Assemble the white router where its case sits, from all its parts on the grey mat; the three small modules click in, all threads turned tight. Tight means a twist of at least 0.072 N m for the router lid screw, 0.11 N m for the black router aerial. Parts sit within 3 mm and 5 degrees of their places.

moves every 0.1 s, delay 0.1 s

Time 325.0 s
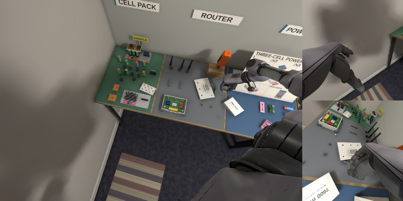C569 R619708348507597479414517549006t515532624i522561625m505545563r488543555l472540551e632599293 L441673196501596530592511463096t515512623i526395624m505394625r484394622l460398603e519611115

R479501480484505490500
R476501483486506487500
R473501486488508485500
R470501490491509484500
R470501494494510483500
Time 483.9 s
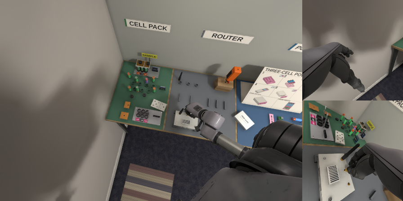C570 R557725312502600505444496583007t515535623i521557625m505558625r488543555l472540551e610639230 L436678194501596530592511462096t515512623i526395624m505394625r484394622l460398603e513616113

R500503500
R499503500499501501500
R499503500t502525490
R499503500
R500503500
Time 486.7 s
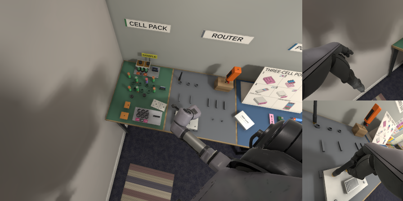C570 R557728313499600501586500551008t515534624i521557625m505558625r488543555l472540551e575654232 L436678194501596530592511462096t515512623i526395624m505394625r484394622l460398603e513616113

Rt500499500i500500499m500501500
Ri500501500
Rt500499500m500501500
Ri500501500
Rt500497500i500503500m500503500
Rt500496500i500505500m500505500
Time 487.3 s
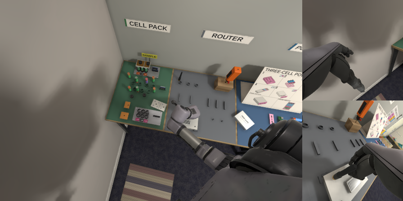C570 R557728313500600500592500539012t514532624i521559625m505560625r488543555l472540551e573655235 L436678194501596530592511462096t515512623i526395624m505394625r484394622l460398603e513616113

Rt500497500m500504500
Rt500499500i500503500r500498504l500499503
R500498500i500502500m500501500r500499505l500499504
R500491500500498500500r500499505l500499504
R500483500500495500500r500499506l500499504
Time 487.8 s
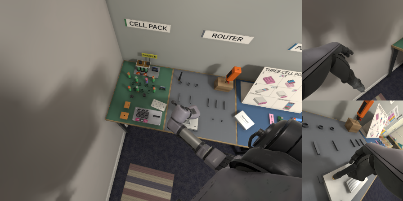C570 R557728313500600500592500539020t514529624i522564625m505564625r488542559l472539553e573655235 L436678194501596530592511462096t515512623i526395624m505394625r484394622l460398603e513616113

R500474500500492500500t501500500l500499504
R500470500500490500500r500499504l500499503
R500472500500490500500r500499502l500499502
R500479500500491500500t500501500i500499500m500498500
R500488500500486500500t500500501i500501500m500499500
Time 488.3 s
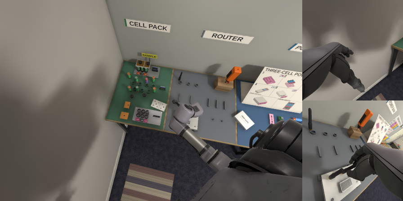C570 R557715313500600500586500551021t515529624i522565625m505565625r489540565l473538559e577654230 L436678194501596530592510462096t515512623i526395624m505394625r484394622l460398603e513616113

R500496500500478500500t500504499i500498500m500497499
R501500499500464500500t500501500i500499500m500498500
R500501500500453500500t500501500i500501500m500499500
R501500499500445501500t500504499i500499499m500498499
R501500500500443501500t500500501i500499500m500499500
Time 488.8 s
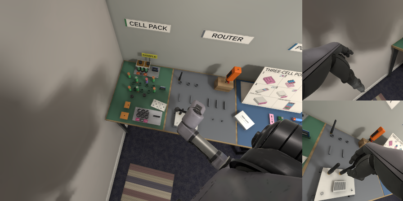C570 R557712312501600500551500586017t515531624i522564625m505562625r489540566l473537559e588649223 L436678194501596530592510462096t515512623i526395624m505394625r484394622l460398603e513616113

R501499499500444501500t500501500i500501500
R500500499500444501500t500504499i500499500m500498500r500500499l500500499
R500500500500444501500t500501500i500499500m500501500r500500501l500500501
R501500500500445501500t500501500i500501500m500499500r500500501l500500501
R501499501500447501500t500505499i500499500m500498499r500500499l500500499
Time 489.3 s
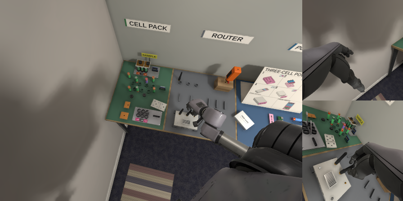C570 R557713312501600500456501590012t515535624i522563625m505560625r489540565l473537559e615634232 L436678194501596530592510462096t515512623i526395624m505394625r484394622l460398603e513616113

R501499501499450501500t500498500m500501500r500500499l500501500
R500500501499451501500i500498501r500500501l500501500
R500500501499452501500t500496501m500502501r500500501l500500501
R500500501499452500500i500499500
R500499500499449500500
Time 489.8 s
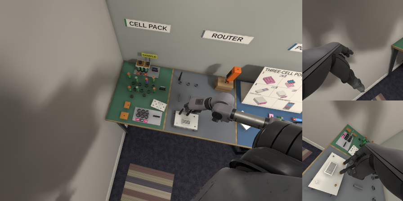C570 R558713312500600501402500522014t515533624i522562626m505561625r489540566l473538560e630620261 L436678194501595530592510462096t515512623i526395624m505394625r484394622l460398603e513616113

R499498501499445500500
R500498501498444500500
R499499500498443500500
R500500500498443500500
R500500500499447499500t500503500i500498500m500497500
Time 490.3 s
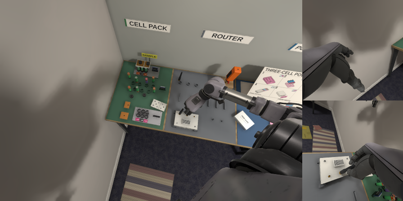C570 R558712312500600501425501434014t515532624i522561625m505562625r489540566l473538560e619628275 L436678194501596530592511462096t515512623i526395624m505394625r484394622l460398603e513616113

R499499501499460499500t500505500i500496500m500495500
R499499501499474499500t500505500i500496500m500495500
R500500500499487499500t500505500i500495500m500495500
Rt500499500i500495500m500495500
R500500500500499499500t500499500i500495500m500494500
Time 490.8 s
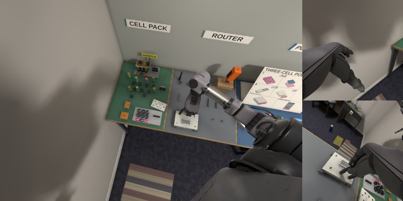C570 R558712313499600500478500402005t515536625i521557625m505556626r489540566l473538560e603641274 L436678194501596530592511462096t515512623i526395624m505394625r484394622l460398603e513616113

Rt500507498i500499499m500499499l500500499
Rt501514496i500498499m500499498r500500497l500500498
Rt501516495i500498498m500498497l500500497
Rt501512496i500495498m500495497r500500497
R500500499500504500500t501511496i499493497m500494497r500500497l500500498
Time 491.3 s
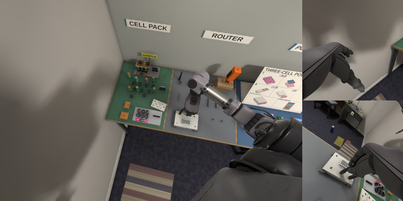C570 R558712313500600500479500402003t515538624i521557626m505555625r489540564l473538558e602642274 L436678194501596530592511462096t515512623i526395624m505394625r484394622l460398603e513616113

R500500499500514500500r500500497l500500498
R501500500500527500500r500500497l500500498
R501500500500543500500t502513496m500494497r500500497l500500498
R501500499500554500500l500501498
R500500499500558501500r500501498l500501498
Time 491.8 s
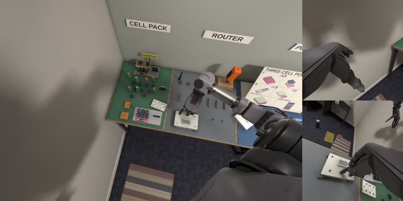C570 R558712313500600500446501416002t515538624i521556625m505555625r489540559l473538555e612635275 L436678194501595530592510462096t515512623i526395624m505394625r484394622l460398603e513616113

R500500499500559501500r500501498l500501498
R500500499500557501500
R500500499501555501500
R499500499501551501500r500501499l500501499
R498500499501549501500
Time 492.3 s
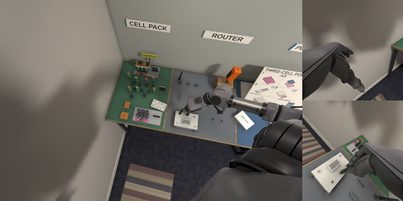C570 R558712312501600499400501499002t515539624i521556625m505555625r488541557l473539552e629618268 L436678194501595530592510462096t515512623i526395624m505394625r484394622l460398603e513616113

R498500500501548501500
R499500499501549500500
R499500500501550500500
R499500501501554500500
R499500501501558499500
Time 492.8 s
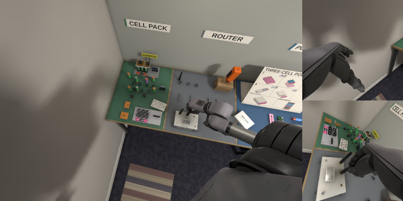C570 R558712312500600499434501575002t515539624i521556625m505555625r488542556l472540551e622629240 L436678194501596530592511462096t515512623i526395624m505394625r484394622l460398603e513616113

R499500500501559499500
R499500501501560499500
R499500501501561499500
R499500501500559499500
R500500501500559499500
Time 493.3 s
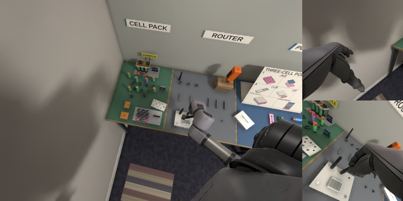C570 R557713312499600499531501595002t515539624i521556625m505555625r488542556l472540551e595645223 L436678194501596529592511462096t515512623i526395624m505394625r484394622l460398603e513616113

R500500501500560498500
R500500500499560498500
R500500500499556499500t502509497i500496498m500496498r500501500
R500499500499545499500t500502500i500499500m500499500r500501500
R501499500499527499500t500499500i500501500m500501500r500499500
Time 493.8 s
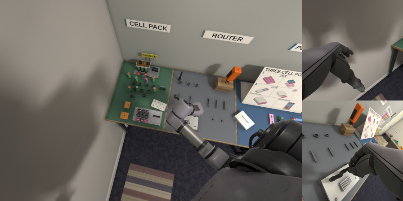C570 R557713313499600500597501523002t515538624i521556625m505555625r488542556l472540551e574655236 L436678194501596530592511462096t515512623i526395624m505394625r484394622l460398603e513616113

R501500500499503499500r500499500
R500500500500480499500t500499500i500501500
R500500498500459500500i500501500m500501500
R500500499500447500500t500497500i500504500m500504500
R501500499500442500500t500496500i500505500m500505500
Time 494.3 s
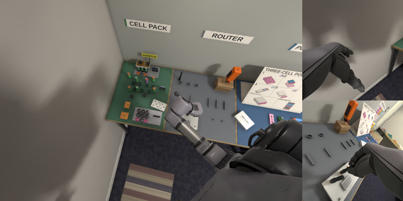C570 R557713313499600500596501529006t515536625i521558625m505556625r488542556l472540551e574655235 L436678194501596530592511462096t515512623i526395624m505394625r484394622l460398603e513616113

R500500499501441500500i500503500
R500499499501440500500i500501500r500499504l500499503
R500499499501440501500i500499500r500499505l500499504
R500499500500441501500r500498506l500499505
R500499500500441501500r500499506l500499504
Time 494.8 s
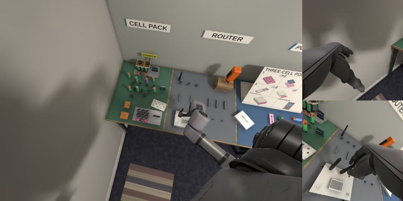C570 R557713312501600499524500597014t515532625i522562625m505561625r488541559l473539554e596645223 L436678194501596530592510462096t515512623i526395624m505394625r484394622l460398603e513616113

R500499500500440501500l500499504
R501499500500441501500
R501499500500446501500r500500501
R500499500500449502500r500500501
R500499501500452501500
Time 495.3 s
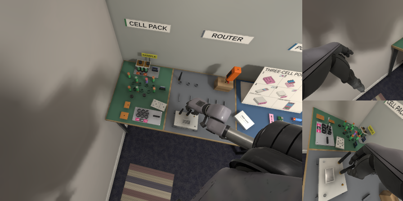C570 R558713312501600500430501572014t515532625i522561625m505561625r489540565l473538559e622629240 L436678194501595530592510462096t515512623i526395624m505394625r484394622l460398603e513616113

R501500501499452500500
R500500501499451500500
R500499500499448500500
R499498501499446501500
R499498500498444501500
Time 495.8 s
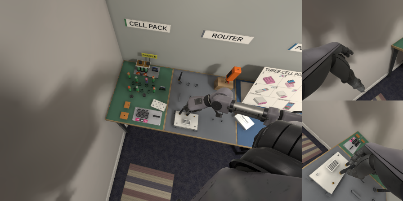C570 R558713312501600501400501493014t515532625i522561625m505561625r489540566l473538559e629619268 L436678194501596530592510462096t515512623i526395624m505394625r484394622l460398603e513616113

R499498500498441501500
R499499500499440500500
R500500501499444499500t500504499i500498500m500498500
R499499501499454499500t500506500i500496500m500495500
R499499500499468499500i500495500
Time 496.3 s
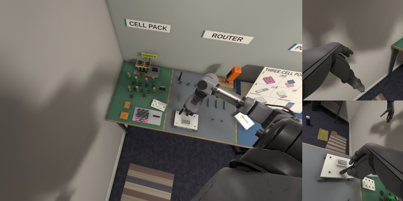C570 R558713312499600501451501413013t515533625i522561625m505561625r489540566l473538559e611635275 L436678194501596529592511462096t515512623i526395624m505394625r484394622l460398603e513616113

R500499500499483499500t500505500i500495500m500495500
Rt500501500i500495500m500495500
Ri499495500m500501500
Rt501507498i500498499m500498499
R500500500500502500500t501513496i500497498m500497498r500501498l500500498
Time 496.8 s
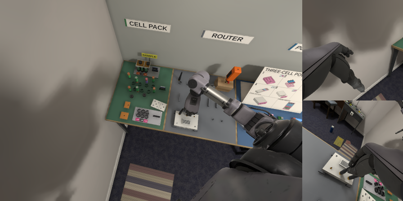C570 R558712312500600500478500402005t515536625i521555626m505555626r489540566l473538559e602642274 L436678194501596530592511462096t515512623i526395624m505394625r484394622l460398603e513616113

R500500500500511500500t502515495i500496497m500495497r500500497
R501500500500523500500t501511497m500496498r500500497l500500497
R501501499500540500500r500500497
R500500499500552500500t501510497m500495498r500500497l500500498
R500500499500557500500t501512495i499494498m500494497r500500497l500500498
